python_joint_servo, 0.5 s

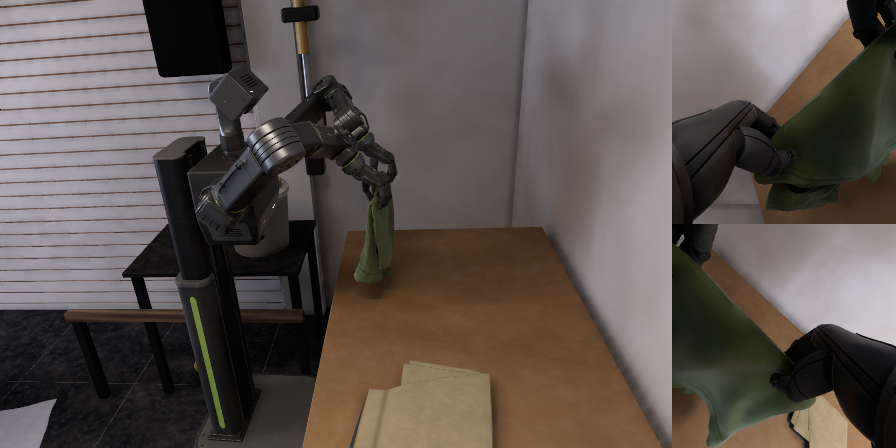R joints 137 29 -115 124 86 -68 93, 445 -49 329, 0 0 -100, 100 1 0, 5, tips 15 35 102, 17 53 105, 3 52 104, -11 50 103, -23 49 92. L joints 131 45 -110 127 83 -70 76, 453 106 330, 0 0 -100, -99 15 0, 1, tips 15 -37 102, 16 -52 106, 3 -50 105, -11 -45 102, -23 -45 92. Torso joints 697. Base. Camera 565 -1321 888, -16 89 -43, 99 14 -8
right.servo_j([2.393, 0.505, -1.999, 2.159, 1.506, -1.192, 1.624])
right.gripper.move(0.005)
right.move_thumb(0.015, 0.035, 0.102)
right.move_index(0.017, 0.053, 0.105)
right.move_middle(0.003, 0.052, 0.104)
right.move_ring(-0.011, 0.050, 0.103)
right.move_little(-0.023, 0.049, 0.092)
left.servo_j([2.284, 0.777, -1.918, 2.212, 1.445, -1.215, 1.323])
left.gripper.move(0.001)
left.move_thumb(0.015, -0.037, 0.102)
left.move_index(0.016, -0.052, 0.106)
left.move_middle(0.003, -0.050, 0.105)
left.move_ring(-0.011, -0.045, 0.102)
left.move_little(-0.023, -0.045, 0.092)
torso.move(0.697)
base.move(0.000, 0.000, 0.000)

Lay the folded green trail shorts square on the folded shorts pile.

right.servo_j([2.403, 0.557, -2.012, 2.188, 1.500, -1.205, 1.608])
right.gripper.move(0.000)
right.move_thumb(0.016, 0.057, 0.091)
right.move_index(0.017, 0.037, 0.099)
right.move_middle(0.004, 0.045, 0.102)
right.move_ring(-0.010, 0.049, 0.103)
left.servo_j([2.269, 0.720, -1.900, 2.191, 1.441, -1.213, 1.357])
left.gripper.move(0.000)
left.move_thumb(0.016, -0.057, 0.091)
left.move_index(0.017, -0.035, 0.099)
left.move_middle(0.004, -0.041, 0.101)
left.move_ring(-0.010, -0.044, 0.102)
